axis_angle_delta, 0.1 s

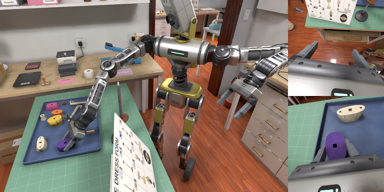R 692 -356 25, 60 -38 -71, -54 -84 0, 57. L 369 322 284, 50 -42 -76, -77 -62 -16, 110. Base. Camera 1057 302 751, -73 -40 -56, -48 88 0

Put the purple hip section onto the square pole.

right position: 0.0 0.0 1.8; rotation: -0.39 0.03 -0.92 0.1; gripper: 5.2
